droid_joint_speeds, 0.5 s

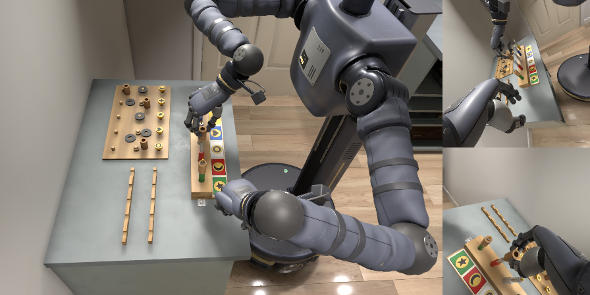R joints 89 4 -87 110 51 -95 91, 443 111 171, 4 0 -100, 98 21 4, 12, tips 15 34 123, 24 60 125, 6 61 125, -10 43 56, -22 42 51. L joints 25 71 0 102 110 -98 -54, 414 390 204, 0 0 -100, -21 98 0, 31, tips 15 -24 124, 24 -70 125, 6 -70 125, -10 -40 66, -21 -39 60. Torso joints 676. Base. Camera 571 695 829, -19 -61 -77, -98 21 8

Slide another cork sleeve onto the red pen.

[-0.07, 0.00, -0.11, 0.00, -0.10, 0.06, 0.05, 1.00, 0.002, 0.001, -0.001, 0.000, 0.000, 0.000, -0.002, -0.002, -0.001, 0.000, 0.000, 0.000, 0.000, 0.000, 0.000, 0.00, 0.00, 0.00, 0.00, 0.00, 0.00, 0.00, 0.68, 0.000, 0.000, 0.000, 0.000, 0.000, 0.000, 0.000, 0.000, 0.000, 0.000, 0.000, 0.000, 0.000, 0.000, 0.000, 0.000, 0.000, 0.000, 0.000]
